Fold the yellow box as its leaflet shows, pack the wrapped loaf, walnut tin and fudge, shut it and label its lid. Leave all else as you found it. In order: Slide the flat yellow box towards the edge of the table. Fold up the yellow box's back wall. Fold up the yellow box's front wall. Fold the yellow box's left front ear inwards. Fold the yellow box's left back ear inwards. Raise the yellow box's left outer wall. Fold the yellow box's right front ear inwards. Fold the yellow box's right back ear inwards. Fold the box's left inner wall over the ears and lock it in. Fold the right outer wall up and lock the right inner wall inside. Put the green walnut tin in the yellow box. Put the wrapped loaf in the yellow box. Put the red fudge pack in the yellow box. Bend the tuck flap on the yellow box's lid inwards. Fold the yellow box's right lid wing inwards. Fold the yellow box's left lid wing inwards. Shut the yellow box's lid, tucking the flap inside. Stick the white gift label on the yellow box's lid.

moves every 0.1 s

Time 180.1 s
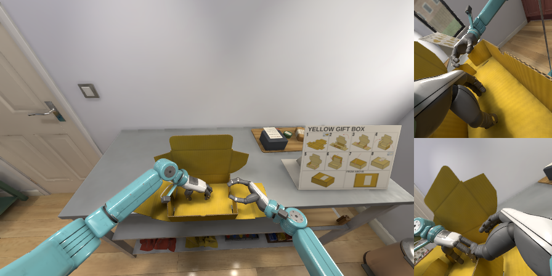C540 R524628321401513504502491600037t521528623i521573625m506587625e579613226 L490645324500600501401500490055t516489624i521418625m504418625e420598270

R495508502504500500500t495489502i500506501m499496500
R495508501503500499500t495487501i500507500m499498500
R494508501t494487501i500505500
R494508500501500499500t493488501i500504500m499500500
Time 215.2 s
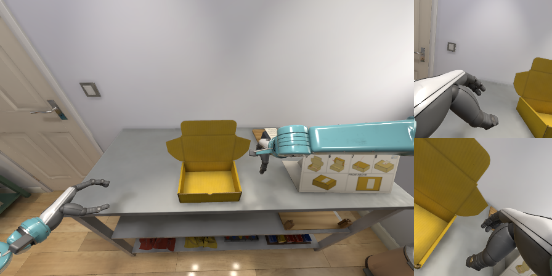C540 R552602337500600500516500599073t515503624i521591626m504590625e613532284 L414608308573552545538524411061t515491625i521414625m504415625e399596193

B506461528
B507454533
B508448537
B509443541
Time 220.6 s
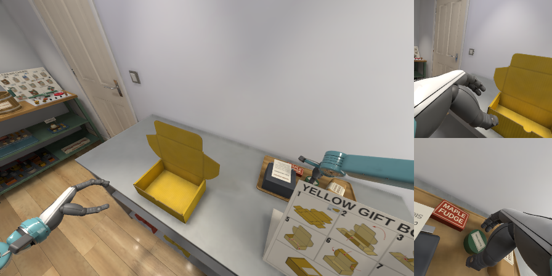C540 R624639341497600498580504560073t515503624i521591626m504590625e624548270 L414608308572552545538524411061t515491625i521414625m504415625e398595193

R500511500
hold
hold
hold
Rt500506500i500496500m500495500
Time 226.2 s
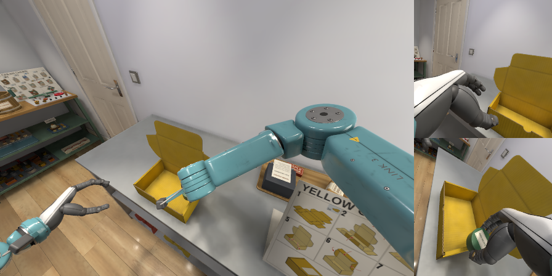C540 R481614315501600496470504595048t515515624i521578625m504577625e559542306 L414608308572552545538524411061t515491625i521414625m504415625e398595193

R442510524501486501500
R442510523501486501500e462524493
R451516520501488501500e469538490
R464524516500491501500e477546487
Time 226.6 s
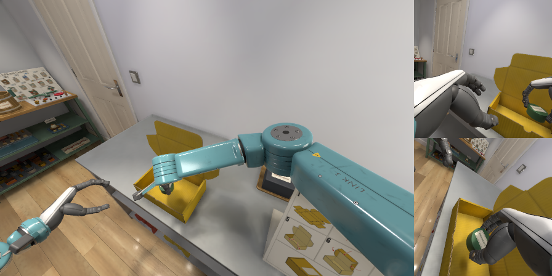C540 R459620323502600497453504588048t515515624i521578625m504577625e543552303 L414608308572552545538524411061t515491625i521414625m504415625e398596193

R481534510501495501500e487549485
R493542505501498501500e495550482
R500542502e499546481
R502538502e500538482
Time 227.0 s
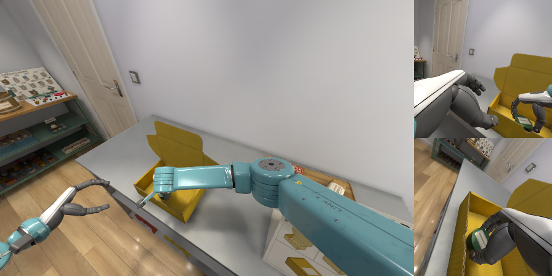C540 R455636325501600497450503586048t515515624i521578625m504577625e539571296 L414608308572552545538524411061t515491625i521414625m504415625e398596193

R502529501e499527486
R501519501e499517490
R501509500
R501503500
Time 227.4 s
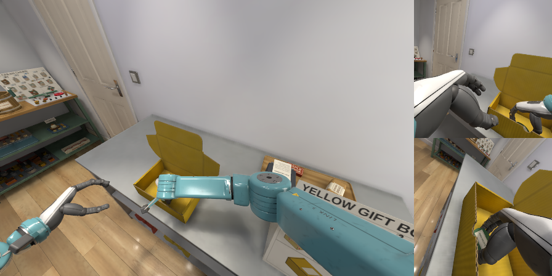C540 R455643325501600497450503587048t515515624i521578625m504577625e538579292 L414608308572552545538524411061t515491625i521414625m504415625e398596193

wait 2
Rt500509499i500495499m500497499
Rt500500501i500499500m500499500
Rt500499500i500501500m500501500
Rt500499500i500502500m500502500
Rt500499499i500502500m500503500
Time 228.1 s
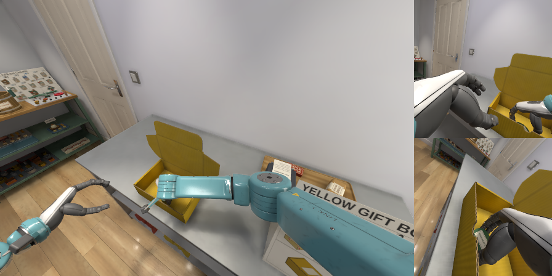C540 R455643325501600497450503587052t515512624i521580625m504579625e538579292 L414608308572552545538524411061t515491625i521414625m504415625e398596193

Rt500498500i500503500m500503500
Rt500493500i500508500m500508500
Rt500492500i500509500m500510500
hold
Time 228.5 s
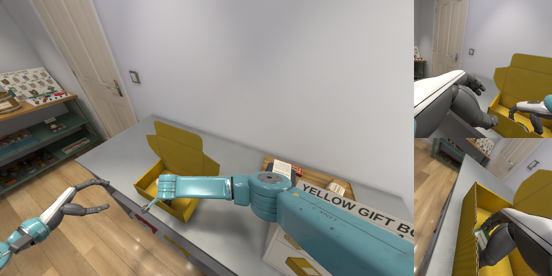C540 R455643325501600497450503587068t515506624i521588625m504588625e538579292 L414608308572552545538524411061t515491625i521414625m504415625e398596193

hold
hold
hold
R500491500
R500476500
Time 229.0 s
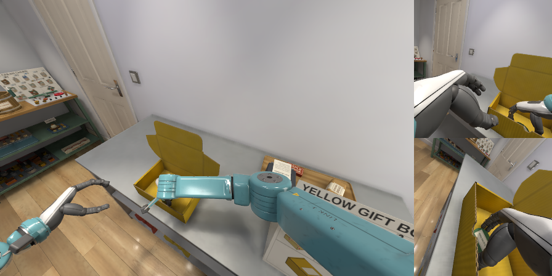C540 R455641325501600497450503587071t515504624i521589625m504590625e539579292 L414608308572552545538524411061t515491625i521414625m504415625e398596193

R501461500
R502451498
R507448491e511479514
R516452481501501500500e518482513
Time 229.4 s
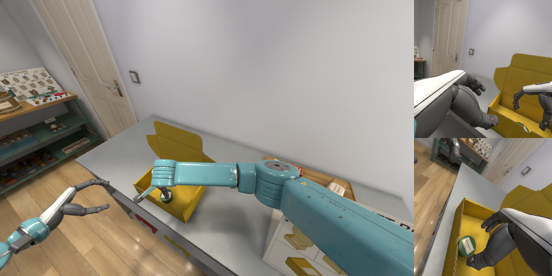C540 R457623324501600498450502587071t515504624i521589625m504590625e542572297 L414608308572552545538524411061t515491625i521414625m504415625e398596193

R523457472502502500500e522487511
R527460468502503500500e521490508
R522470474e515492505
R511486486500501500500
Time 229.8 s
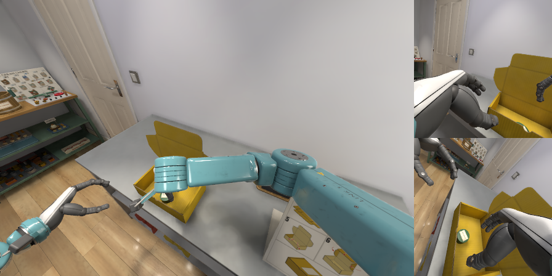C540 R466606312500600501453499588071t515504624i521589625m504590625e551567300 L414608308572552545538524411061t515491625i521414625m504415625e398596193

hold
hold
hold
hold
hold
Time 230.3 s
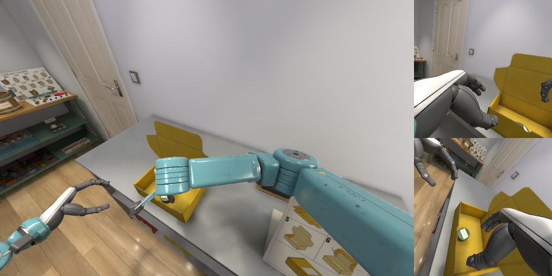C540 R467606311500600500453500588071t515504624i521589625m504590625e551567300 L414608308572552545538524411061t515491625i521414625m504415625e398596193

Re500491504
Re501477508
R500499500e501466510
Re499462509
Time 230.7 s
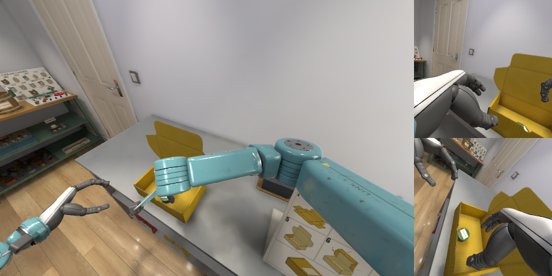C540 R467606311500600501453500588071t515504624i521589625m504590625e551559303 L414608308572552545538524411061t515491625i521414625m504415625e398596193

Re497462507
Re496461505
Re493460502
Re493463500
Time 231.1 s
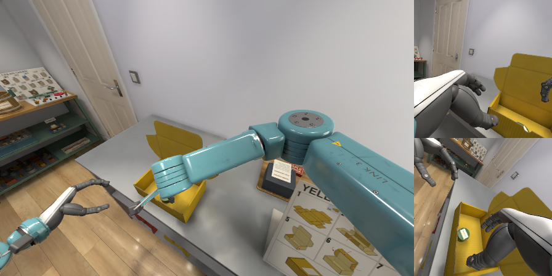C540 R467605311500600500453500588071t515504624i521589625m504590625e549543305 L414608308572552545538524411061t515491625i521414625m504415625e398596193

hold
hold
hold
R528496496499499499500e524491502
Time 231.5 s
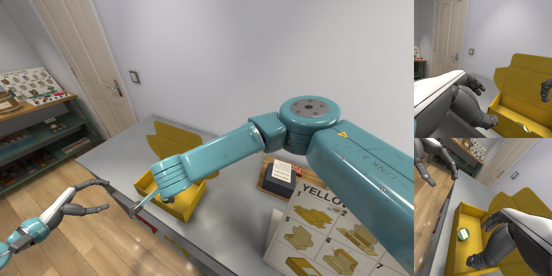C540 R467605311500600500453500588071t515504624i521589625m504590625e548537305 L414608308572552545538524411061t515491625i521414625m504415625e398595193

R556493490499498498500e551485503
R570491488499498498500e563485499
R571492488499498498500e566487493
R568490493499497498500e568487485
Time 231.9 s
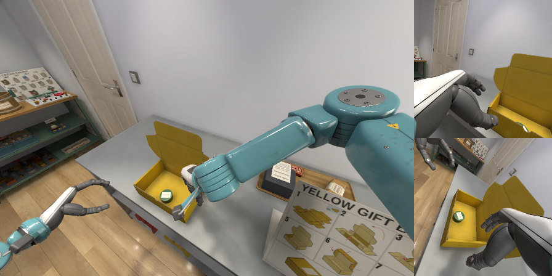C540 R492602307502600499451501587071t515504624i521589625m504590625e572532304 L414608308572552545538524411061t515491625i521414625m504415625e398596193

R566491499499497497500e569490478
R563491510499498497500e568489471 Le501499500
R560492520499498497500e563491465 Le500502500
R555491532499498498500e556493462
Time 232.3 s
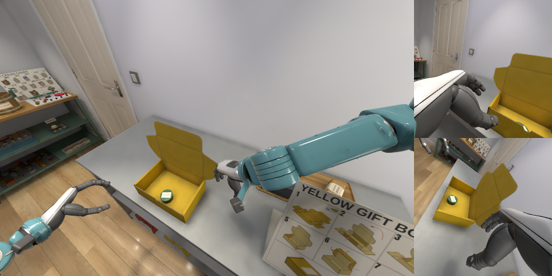C540 R519599310505600498447504585071t515504624i521589625m504590625e600528293 L414609308572552545538524411061t515491625i521414625m504415625e398596194

R552491541499498498500e545496464
R551492545500498497500e532498470
R552493545500497497500e523498475
R554497539500497498500
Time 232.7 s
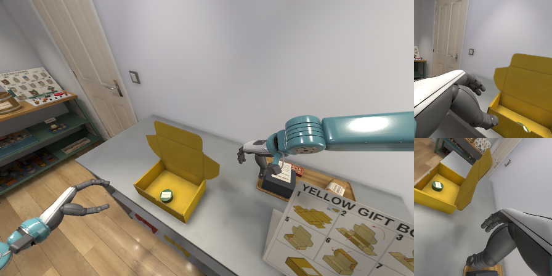C540 R541595328508600497445507583071t515504624i521589625m504590625e616526279 L414608308572552545538524411061t515491625i521414625m504415625e398596193

R556500530500498498500
R560506518500498497500
R563510509499497497500
R565514500499497497500
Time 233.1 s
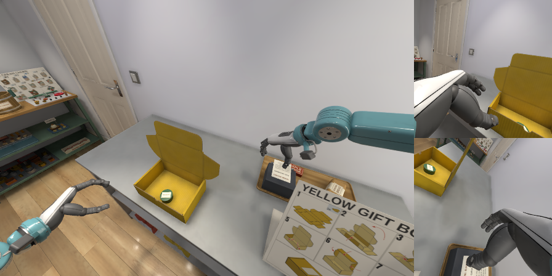C540 R567597336511599497442509581071t515504624i521589625m504590625e625531267 L414608308572552545538524411061t515491625i521414625m504415625e398596193

R567516495
R568518493500498498500
R568518493500497497500
R567518493499497497500
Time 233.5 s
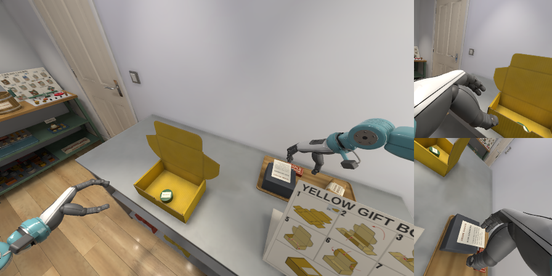C540 R595604334513599497440510579071t515504624i521589625m504590625e632538253 L414608308572552545538524411061t515491625i521414625m504415625e398596193

R567518493499497497500
R567517493499497497500
R567517493500497497500
R562520493
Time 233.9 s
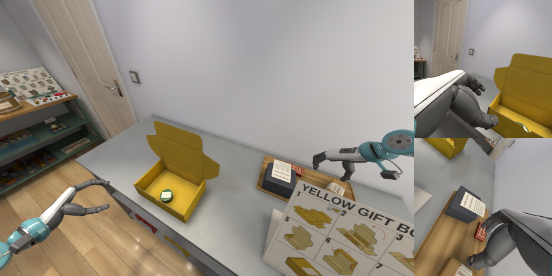C540 R624611330516599496437513577071t515504624i521589625m504590625e633541247 L414608308572552545538524411061t515491625i521414625m504415625e398596193

R553524494500498498500
R534532497
R515537499
R504526500
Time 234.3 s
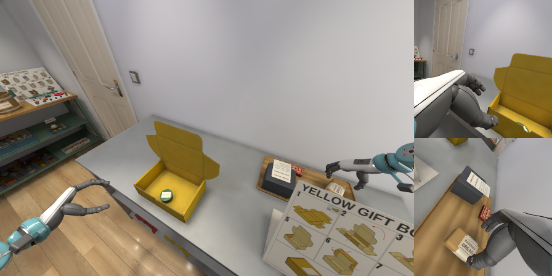C540 R639624328517598496436514576071t515504624i521589625m504590625e632544252 L414608308572552545538524411061t515491625i521414625m504415625e398596193

R501510500500500499500
R500501501500500499500
R500500500
hold
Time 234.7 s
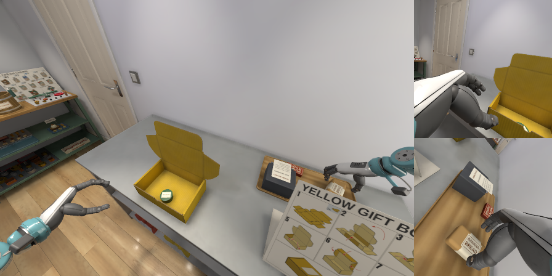C540 R639627329518598496436515576071t515504624i521589625m504590625e632544253 L414608308572552545538524411061t515491625i521414625m504415625e398596193

R501505500
R502515499
R502523499
R502525499
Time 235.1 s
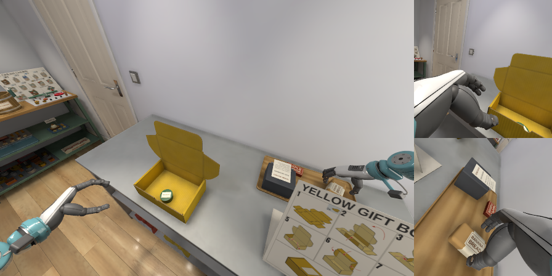C540 R640632328518598496436515576071t515504624i521589625m504590625e631546255 L414608308572552545538524411061t515491625i521414625m504415625e398596193

R501522499
R500518500
R500512500
hold
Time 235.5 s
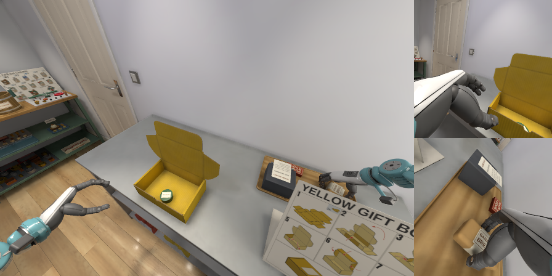C540 R640640328518598496436515576071t515504624i521589625m504590625e629550258 L414608308572552545538524411061t515491625i521414625m504415625e398596193

hold
hold
Rt500507500i500494500m500495500
hold
Ri500495500m500495500
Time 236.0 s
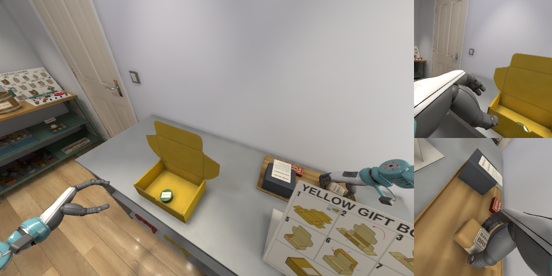C540 R640640328519598496436515576062t515509624i521585625m504587625e629550258 L414608308572552545538524411061t515491625i521414625m504415625e398596193

Rt500505500i500495500m500495500
Rt500504500i500495500m500495500
Rt500504500i500495500m500495500
Rt500504500i500495500m500495500
